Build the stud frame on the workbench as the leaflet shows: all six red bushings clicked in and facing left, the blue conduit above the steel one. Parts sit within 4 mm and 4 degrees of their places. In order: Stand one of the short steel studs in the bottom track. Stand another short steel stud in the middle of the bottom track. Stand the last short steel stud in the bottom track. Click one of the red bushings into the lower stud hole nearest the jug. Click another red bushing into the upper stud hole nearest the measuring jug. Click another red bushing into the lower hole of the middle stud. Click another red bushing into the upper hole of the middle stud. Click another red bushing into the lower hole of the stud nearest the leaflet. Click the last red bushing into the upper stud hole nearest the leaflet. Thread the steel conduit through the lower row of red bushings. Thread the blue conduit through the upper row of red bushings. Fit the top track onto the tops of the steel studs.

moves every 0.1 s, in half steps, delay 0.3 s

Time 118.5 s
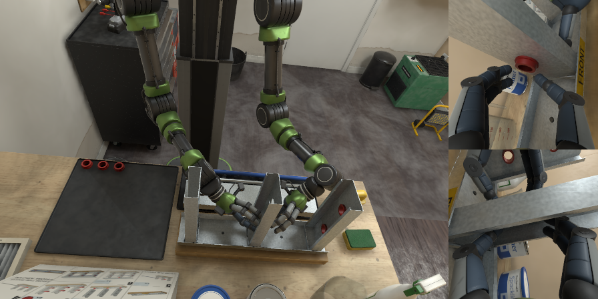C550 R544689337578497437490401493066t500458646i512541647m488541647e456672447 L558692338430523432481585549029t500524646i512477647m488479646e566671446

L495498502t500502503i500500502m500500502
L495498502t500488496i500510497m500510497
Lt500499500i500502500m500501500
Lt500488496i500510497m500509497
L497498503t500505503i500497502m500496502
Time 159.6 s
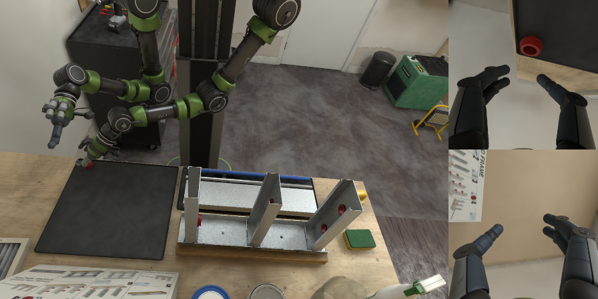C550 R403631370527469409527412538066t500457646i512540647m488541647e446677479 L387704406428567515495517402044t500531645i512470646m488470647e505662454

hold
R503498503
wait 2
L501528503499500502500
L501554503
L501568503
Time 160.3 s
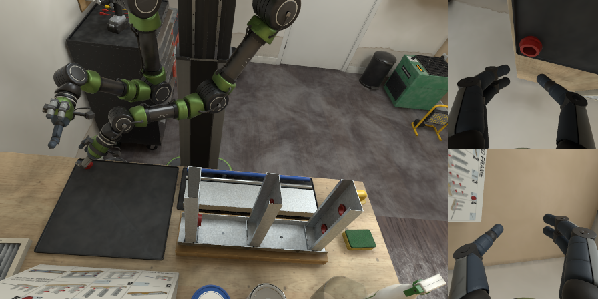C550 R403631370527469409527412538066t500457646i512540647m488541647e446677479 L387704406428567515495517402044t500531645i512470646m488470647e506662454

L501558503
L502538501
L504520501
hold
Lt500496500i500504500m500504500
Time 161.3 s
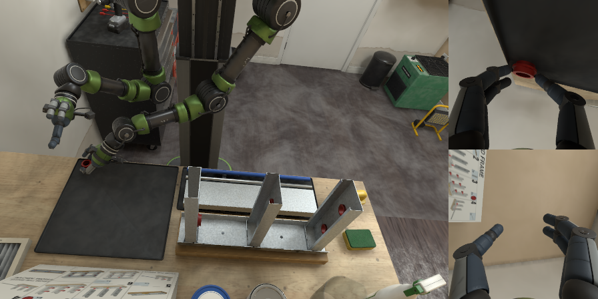C550 R403631370527469409527412538066t500457646i512540647m488541647e446677479 L388715406427567515495517402036t500527645i512474646m488474647e505662454

Lt500483494i500513496m500513496
Lt500475489i500520493m500518493
L501494503t500480491i500519494m500514495
L501478503t500488496i500520494m500505499
L501460503t500498500i500514496m500494503
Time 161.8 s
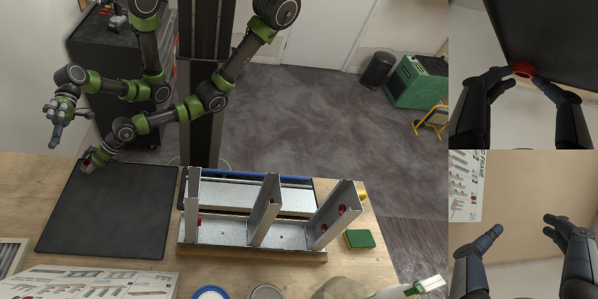C550 R403631370527469409527412538066t500457646i512540647m488541647e446677479 L388715406427567515495517402021t500519644i512475647m488487643e505662454

L501444503t500500502i500513497m500491504
L501440503t500501501i500511497m500492503
L503454503i500509498m500494502
Lt500500499i500506498m500495501
Lt500499500i500505499m500496501
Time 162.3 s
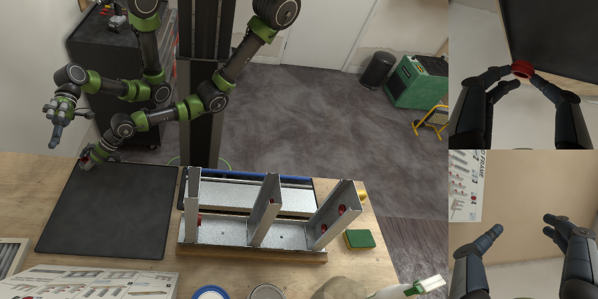C550 R403631370527469409527412538066t500457646i512540647m488541647e446677479 L387708406427567515495517402023t500520645i512475647m488486645e506662454

Lt500499500i500506499
L502498501t500495499i500508498m500501500
Lt500493498i500508498m500503499
L502496501m500502499
R503490503e499492497 L502490501t500494499e498492499
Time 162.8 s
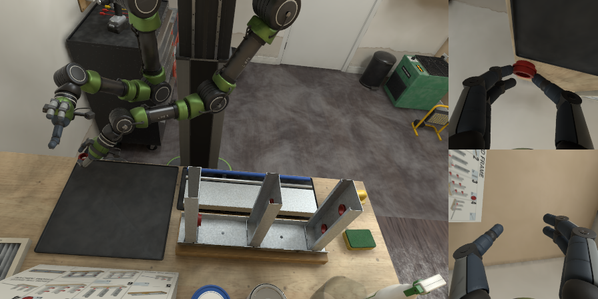C550 R403631370527469409527412538066t500457646i512540647m488541647e446677479 L387705406427567515495517402027t500523645i512477647m488481646e506662454

R503476503e499480497 L501476503t500496499e498478499
R503458503e497462497 L501458503m500499501e498462499
R503442503e496452494 L501442503t500497499i500507498e498450499
R503432503e494446494 L503434503e498444499
R503434503e494444494 L503434503i500506498e498442499
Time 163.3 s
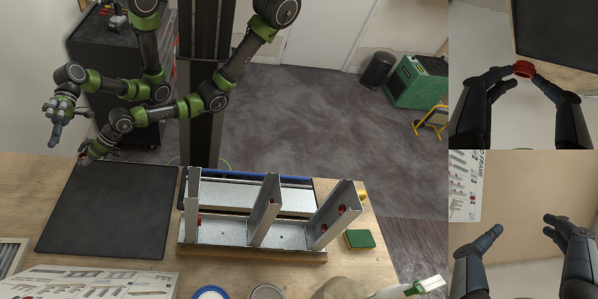C550 R403628370527469409527412538066t500457646i512540647m488541647e446675479 L387702406427567515495517402025t500522645i512477647m488483645e506660454

R501438503e497444497 L504438501e498442499
R501440503e497444497 L502440501m500499500e498442499
R501440503e499444497 L502440501i500506499e498442499
R503442503e498444499 L501442503e498442499
R503444503e500444500 L501444503e498442499
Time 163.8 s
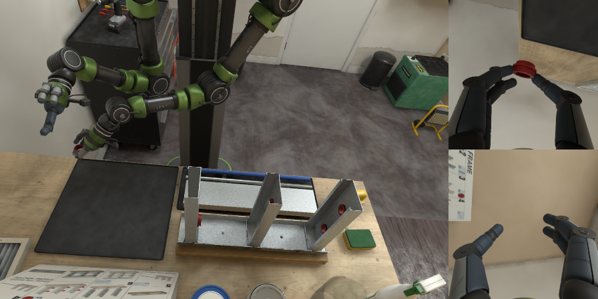C550 R403616370527469409527412538066t500457646i512540647m488541647e446664478 L388690406427567515495517402026t500522645i512477646m488482646e506649454

R503444503e500444500 L503444503i500507498m500501500e498442499
R503444503e500442500 L503444503e498442499
R503452503e505442504 L503452503e498440499
R503468503e505456504 L501468503e498454499
hold
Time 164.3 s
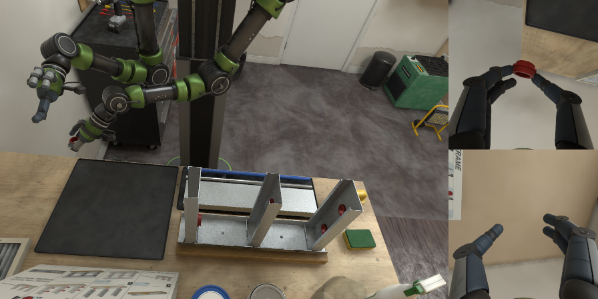C550 R403605370527469409527412538066t500457646i512540647m488541647e446653478 L387679406427567515495517402026t500522645i512477647m488482646e506638454

Li500506498m500499500
hold
R502496501 Lt500497500
hold
Lt500496499m500501500
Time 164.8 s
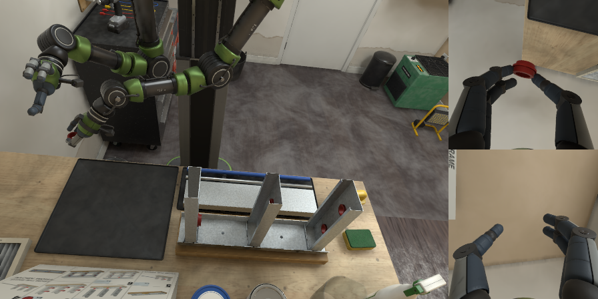C550 R403602370527469409527412538066t500457646i512540647m488541647e446648479 L387676406427567515495517402026t500522645i512477647m488482646e506633454

L506496502502500501500
L534488487516492508500t500496499i500505499m500500499
R503498503 L574476465540484518500t500497499m500499500
R529524489503490497500 L617472444555476524500
R566558468510478491500 L645472432561474526500
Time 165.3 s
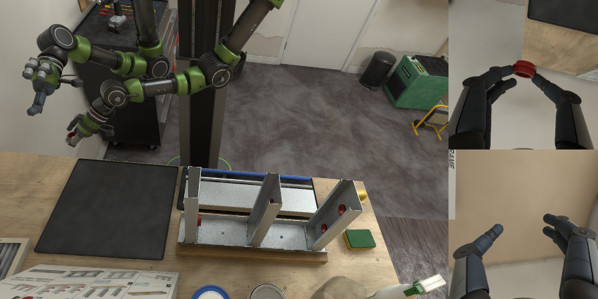C550 R403602370527469409527412538066t500457646i512540647m488541647e446648479 L388675405427566516496519402026t500522646i512477646m488482646e507633454

R603588456517466487500 L659476429557474524500t500495499i500508498m500501500
R623604452522462486500 L663480428553474523500t500494498m500503499
R634608458524460487500 L664482431550474522500t500492498i500510498m500504499
R639608462526462488500 L666484433546474520500i500510497
R642606465527462488500 L666486438546474520500i500511497
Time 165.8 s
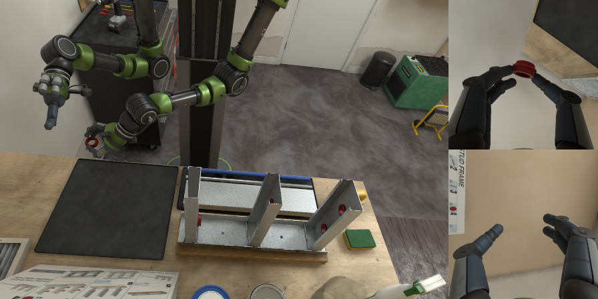C550 R416613364538473411517408535066t500457646i512540647m488541647e447648480 L414670393414546523506553415026t500522645i512477647m488482646e524641453

R644606466529462489500 L668486438543474522500t500495499i500509498
R645604468529462489500 L671486444543472524500t500497499i500508498m500498500
R647604469529464489500 L672488446540470525500t500498500i500507499m500497501
R648602472529466491500 L674488453538466524500t500499500i500506499
R650600472531466492500 L673490459537462526500i500505499m500497501
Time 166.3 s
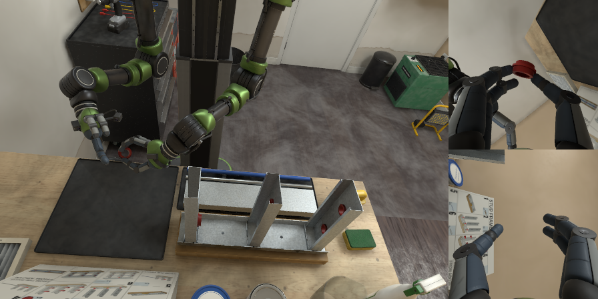C550 R443634356558484420502402521066t500457646i512540647m488541647e444648481 L446667380405527518510577437024t500521645i512476647m488485645e539645456

R651594468531466492500 L673490466537458528500
R651586462531468492500 L674490470536454530500i500504499
R635562454524474493500 L671488465536446532500t500498499
R611536450517484495500 L668486457535440534500i500503499m500499500
R588514450 L655484440536432536500
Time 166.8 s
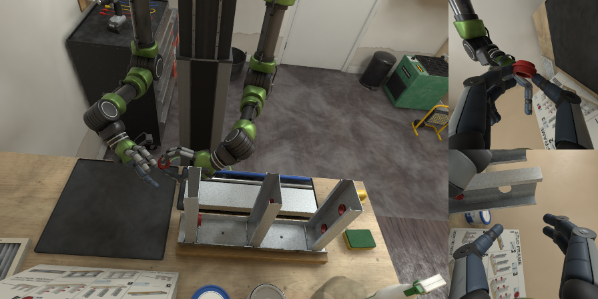C550 R472654350574494433493400500066t500457646i512540647m488541647e441648473 L479665371400507497508592461027t500523646i512477647m488481646e549647465

R572502451504496499500 L640484422537426539500t500497499i500505498
R553498464 L607482402540424542500t500494499i500508498m500503500
R531496477 L572482387542426542500t500491497i500510497m500506498
R514498490 L527482393534442535500t500488496i500512497m500507498
L489484411522462523500t500491497i500510497m500504499
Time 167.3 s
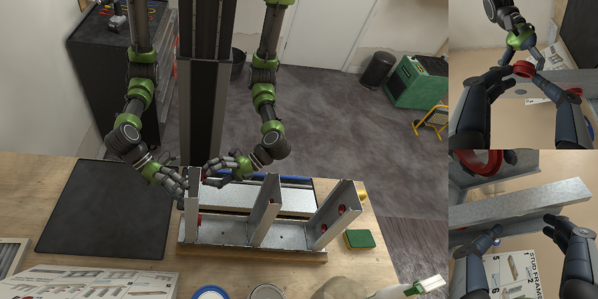C550 R491658340579497438491401492066t500457646i512540647m488541647e442647460 L509662357412490453496599487027t500523645i512477647m488481646e552648472

L474488442t500495499i500509498m500500501
Lt500498500i500507498m500496501
L489496490t500499500i500506498m500495501
hold
Lt500499500i500505499
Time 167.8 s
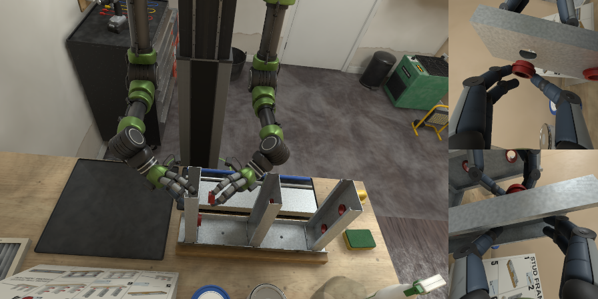C550 R492659339579498438491401492066t500457646i512540647m488541647e442647458 L510659340430486430482598499024t500521645i512476647m488486645e552647466

Lt500497500i500506499
Lt500497499
hold
R497498501
L497498503
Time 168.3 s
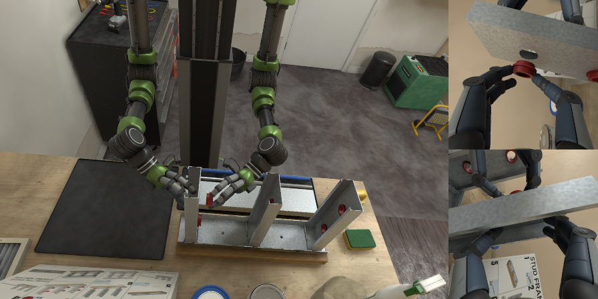C550 R493658339579498438491401492066t500457646i512540647m488541647e442647458 L510659340430486430482598499026t500523646i512477647m488482646e552647466

R497498501
hold
hold
R499500502 L489500502499496502500i500506498
R501500503 L476500502501494503500
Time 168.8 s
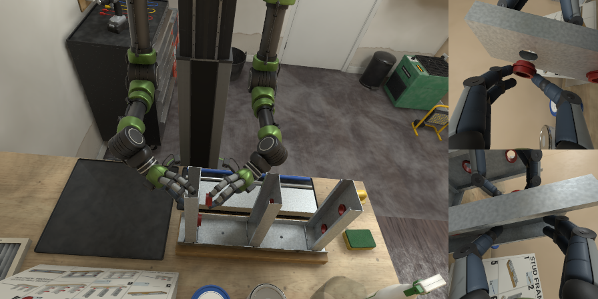C550 R492658339579498438491401492066t500457646i512540647m488541647e442647458 L510659340430486430482598499026t500523645i512477647m488482646e552647466

R502500501 L471500503m500501500
R504500501 L475498504t500496499
L482498504t500495499i500507498
L486498504
R501498503499500502500 L489498502
R501498503 L489498502t500496499
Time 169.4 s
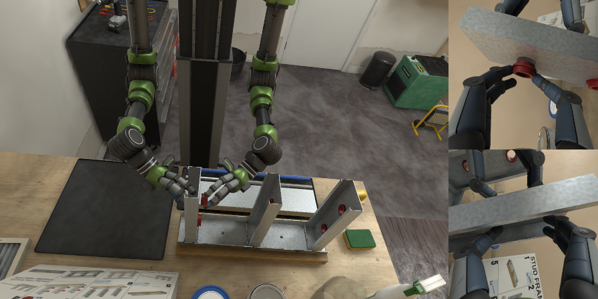C550 R492659339579498438491401492066t500457646i512540647m488541647e442647458 L506659340432486428481598499026t500523645i512477647m488482646e551647467

Lt500497499i500506498
Lm500499500
Li500506499
hold
Lt500496499m500501500
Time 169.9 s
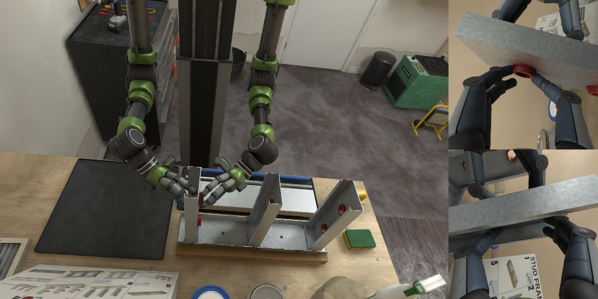C550 R493659339579498438492401492066t500457646i512540647m488541647e442647458 L504659340432486428481598499026t500523645i512477647m488483646e551647467

Lt500495499i500507498
Lt500497499i500505498m500501500
Lt500499500i500502500m500499500
L499500502t500501500i500499500m500498500
Lt500503500i500498500m500497500
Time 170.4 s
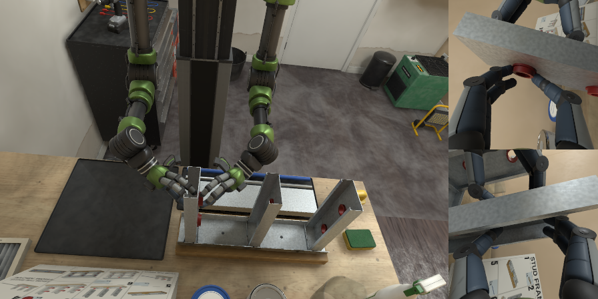C550 R493659339579498438492401492066t500457646i512540647m488541647e442647458 L503659340432486428481598499026t500522645i512477647m488483646e551647467

Lt500504500i500497500m500496500
Lt500504500i500496500m500495500
Li500498500
Lt500503500
L501498503
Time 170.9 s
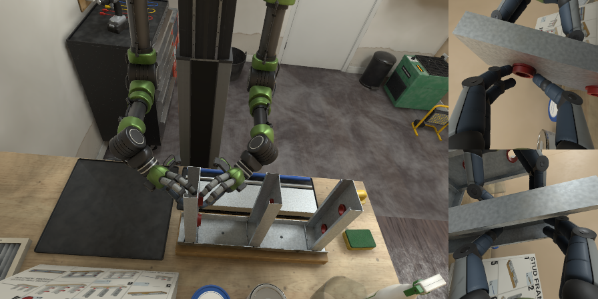C550 R493659339579498438492401492066t500457646i512541647m488541647e442647458 L503659340432486428481598499032t500525645i512474647m488479646e551647467

Ri500501500 L508498503
L516498503499500502500t500502500
L523498502502500505500t500501500
L523498502506502506500t500496500i500505499m500502501
L516498502509502510500t500488500i500512499m500503501
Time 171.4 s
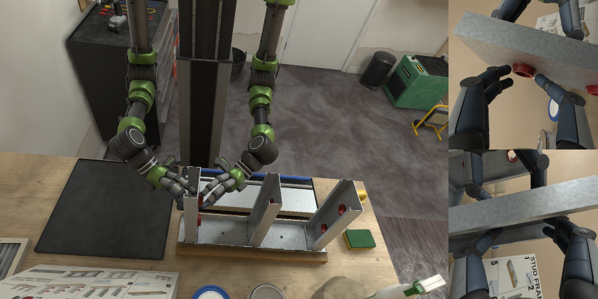C550 R493659339579498438492401492066t500457646i512541647m488541647e442647458 L504659340432486428481598499037t500528645i512472647m488476646e551647467

L510498501511502510500i500511500
L504498501514502514500t500495500i500505500m500505500
L499498502514504514500t500497500i500503500m500505500
Lt500499500i500501500m500501500
L497498503t500491497i500507498m500505498
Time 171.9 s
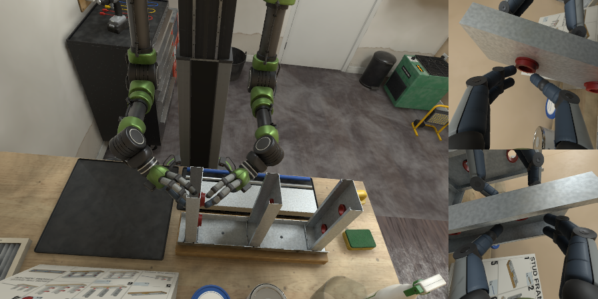C550 R493659339579498438492401492066t500457646i512541647m488541647e442647458 L507659340432486428475597505021t500518645i512482647m488479647e551647466

Lt500499500i500501500m500502500
L499498502502500501500t500493497i500506498m500507498
L499498502t500487494i500510496m500512496
Lt500478488i500518492m500518492
Lt500503502i500499501m500499501
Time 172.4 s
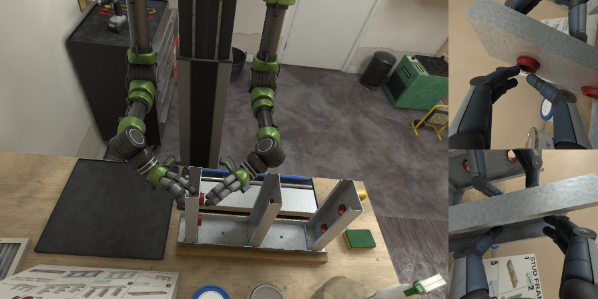C550 R493659339579498438492401492066t500457646i512541647m488541647e442647458 L507659340432486428471595510012t500514644i512486646m488485646e551647465

R504498501 L493498502t500512506i500492504m500492504
R510498501 L486498504
R515498501 L482498504t500507503
R516498502 L480498503i500497501
R518498502i500499500 L477498505
